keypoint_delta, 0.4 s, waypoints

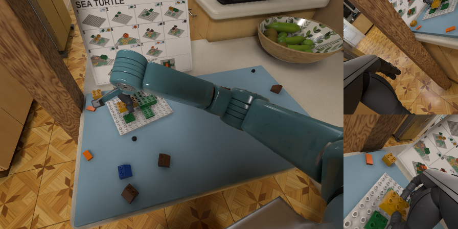R -148 413 363, 2 100 -1, -48 2 88, 16, tips 17 25 107, 18 67 108, 7 45 63. L -471 332 41, 0 100 0, -1 0 -100, 96, tips 15 12 123, 21 -106 124, 4 -106 125. Base. Head -24 52. Camera 470, 0 79 61, 100 0 0

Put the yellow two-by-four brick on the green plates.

R500513500492500513506499487t500507497i501492496m500500500 L500500500 B500500500
